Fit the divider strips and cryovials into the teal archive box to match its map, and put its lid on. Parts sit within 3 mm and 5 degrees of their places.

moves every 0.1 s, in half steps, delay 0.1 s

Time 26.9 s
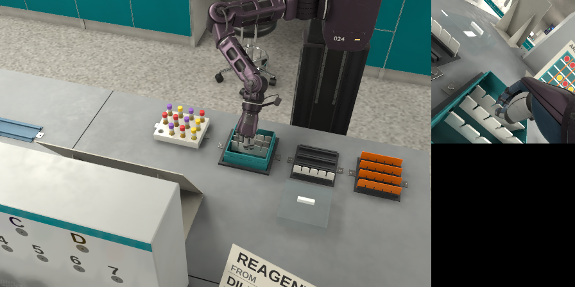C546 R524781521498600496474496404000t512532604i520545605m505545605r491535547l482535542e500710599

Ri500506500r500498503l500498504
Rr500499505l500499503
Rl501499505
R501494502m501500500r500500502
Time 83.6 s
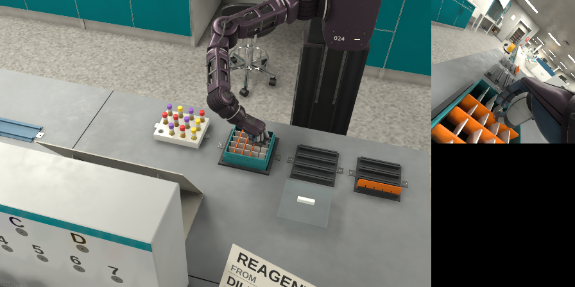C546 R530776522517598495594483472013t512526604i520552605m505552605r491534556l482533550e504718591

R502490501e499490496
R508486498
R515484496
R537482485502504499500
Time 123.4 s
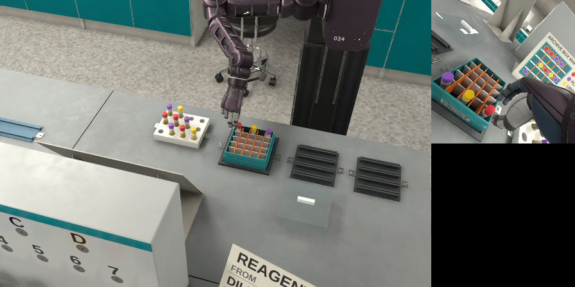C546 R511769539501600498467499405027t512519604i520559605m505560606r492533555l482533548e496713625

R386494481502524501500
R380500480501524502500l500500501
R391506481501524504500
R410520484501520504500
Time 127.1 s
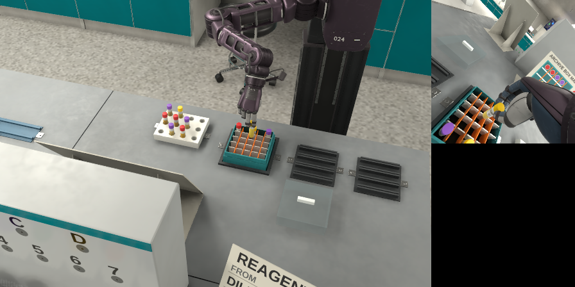C546 R526757522499600500470500404010t513527604i521550605m505549605r492535547l482535543e499718604

R518528497
hold
R502506501
R502500501
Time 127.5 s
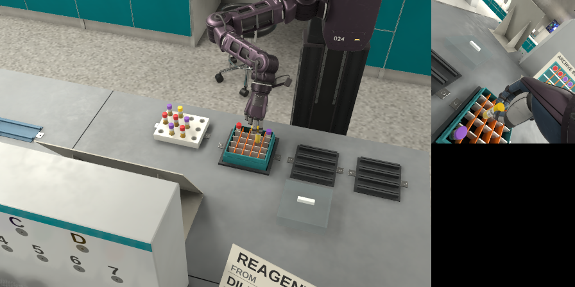C546 R530762522500600500472500404010t513527604i521550605m505549605r491536547l482535543e500720602

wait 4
R501498502
hold
hold
Ri498493497m500495498
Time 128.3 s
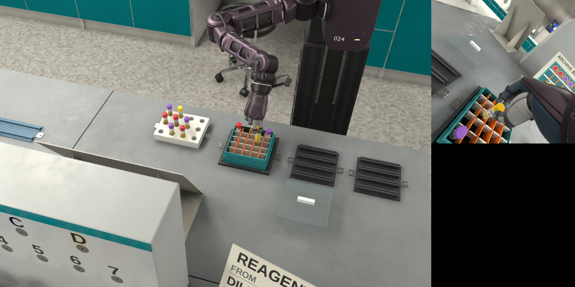C546 R530762522500600500472500404010t513527604i521550605m505549605r491536547l482535543e500720602

hold
hold
R501508502497500497500t501509497i499495498m500497499
R501518502495500495500
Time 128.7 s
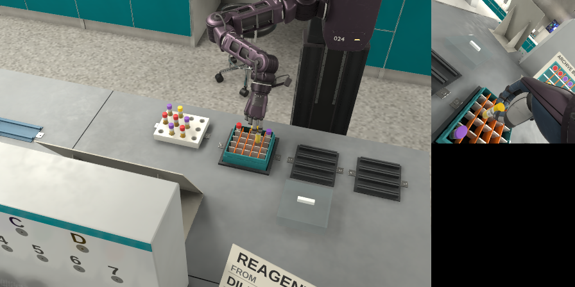C546 R530762522500600500472500404010t513527604i520550605m505549605r491536547l482535543e500720602

R499530502
R501538502
R502542501
R504544501
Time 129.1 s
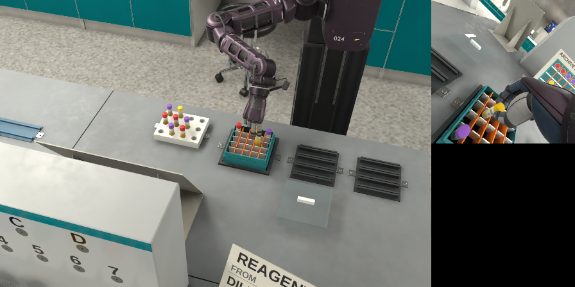C546 R529767522502600498472498404011t513527604i520550605m505549605r491536547l482535543e500722604

R502536501
R502526501
R502514501
R502506499
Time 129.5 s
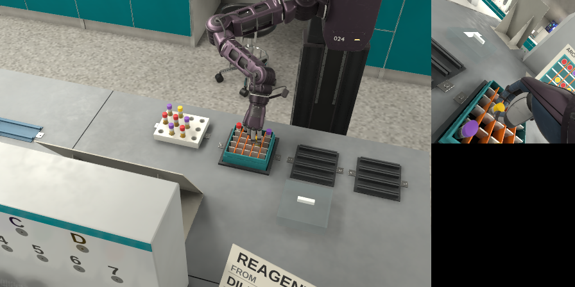C546 R530774522502600498472498404011t513527604i520550605m505549605r491536547l482535543e500724604

hold
Rt500510497i498494498
Rt501511497i498493498m500495499
Rt501513496m500495498
hold
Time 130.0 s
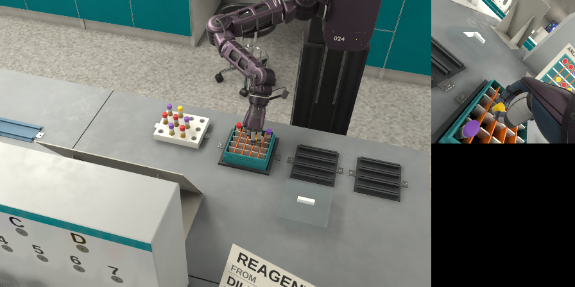C546 R530775522502600497472498404010t512527604i520550605m505549605r491536547l482535543e500724603

Rt500506499i499496499m500497499
Rt500499500i500500499m500501500
Rt500498500i500502500m500503500
Rt500496500i500505500m500505500
Rt500494500i500508500m500510500r500500501l500500501
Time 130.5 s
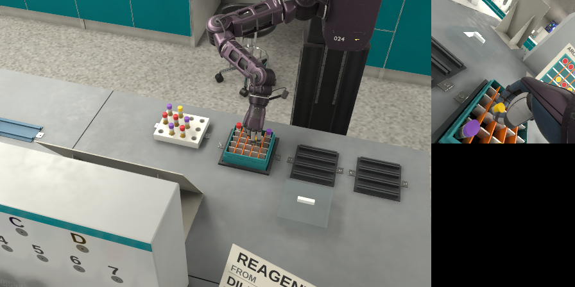C546 R530775522502600498472498404014t512525604i520552605m505551605r491536547l482535543e500724603

Rm500508500r501497503l501497503
R502498501t501497500m500504500r500498505l500499503
Rr500499503l500499505
Rr500500502l500500504
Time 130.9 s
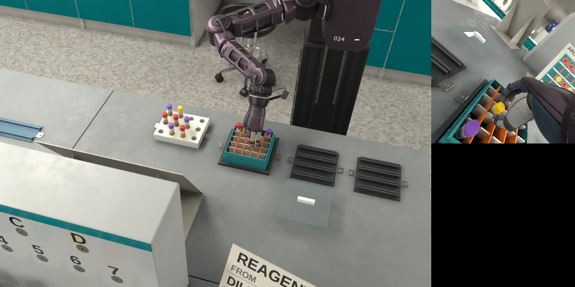C546 R530775522502600498472498404027t512520604i520559605m505559605r492533551l482534545e500725603

Rr500500502
R502492501l501499502
R502482501r500500502l500500501
R487468504500502500500r500500502l500500501
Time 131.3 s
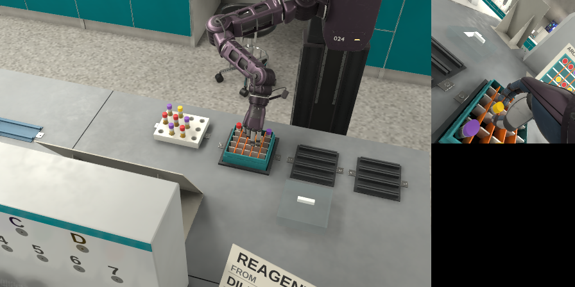C546 R530774522502600498472498404027t513519604i520559605m505559605r492533553l482533549e500724604

R461458509500506500500
R428462517500510500500r500500502
R403478524502514501500
R385494529502516501500
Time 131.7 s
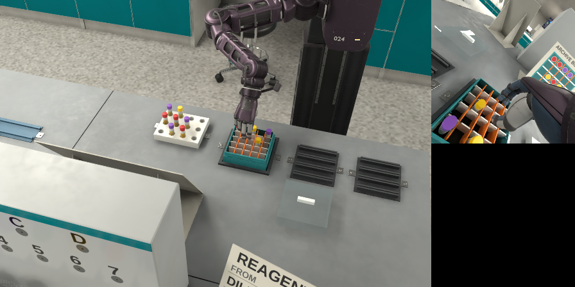C546 R520768524502600498467498405027t513519604i520559605m505559605r492533555l482533550e498721608

R379500528502518501500
R379500528501518502500
R381498528501518502500
R381498528501516502500
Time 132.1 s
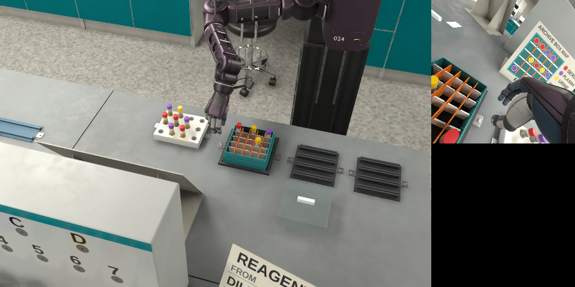C546 R497767530501600499457499410027t513519604i520559605m505559605r492533556l482533550e497716617

R379498528502518501500
R389506526503516503500
R407518523501512504500
R438530516501506502500
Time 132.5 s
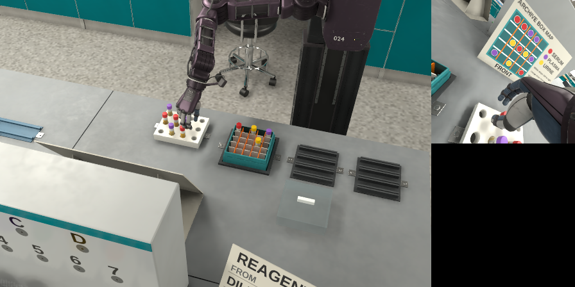C546 R474768535500600500447500415027t513519604i520559605m505559605r492533556l482533550e496714621

R471536508
R494528502
R502516499
hold
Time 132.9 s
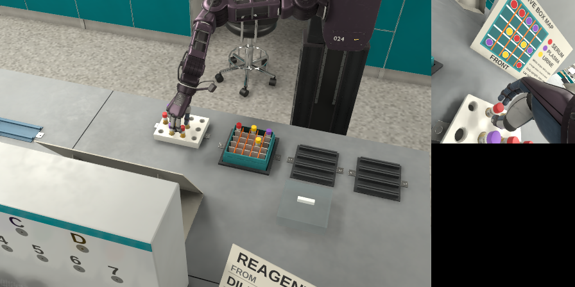C546 R468774537500600500446500416027t513519604i520559605m505559605r492533556l482533550e496716620

hold
hold
Rt500504501i500497501m500495500
hold
Rt500505500i500496500m500494500
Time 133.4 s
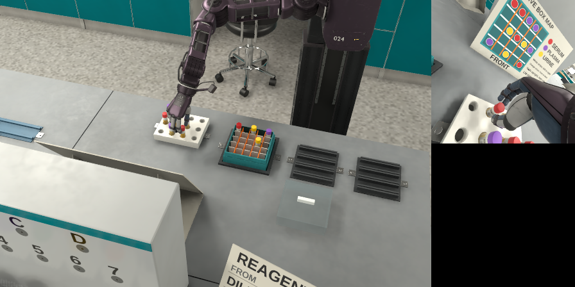C546 R468774537500600500446500416024t513521605i520558606m505556606r492533556l482533550e496716620

Rt500506500i500493500m500494500
Rt500506500m500494500
Rt500505500i500494500m500494500
Rt500502499i500498499m500499499
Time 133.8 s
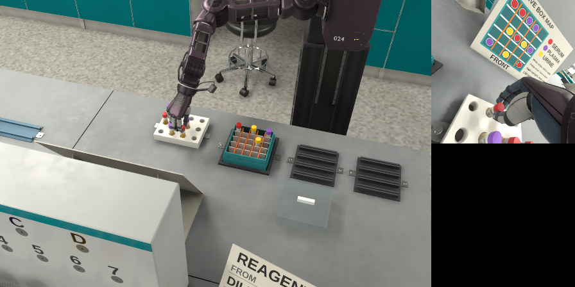C546 R468774537500600500446500416013t513526605i520552606m505550606r492533556l482533550e496716620

Rt500508497i500496498m500497498r500500499
Rt501514495i499495498m500496497r500500497l501500498
Rt501516495i499493498m500494497
R502488501
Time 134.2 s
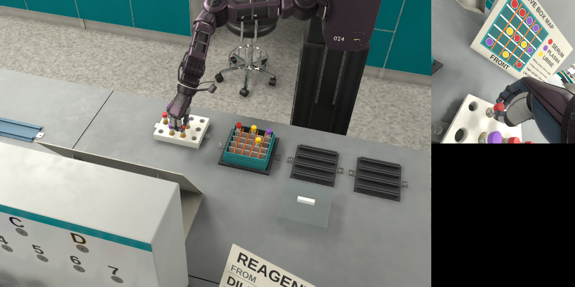C546 R468774537500600500446500416010t513528604i520551605m505550605r492533554l482533549e496716620

R502472501t501513496m500493497r500500498l501500498
R502444499i498492497r500500498
R502420501r500500498l500500498
R520414496500498500500
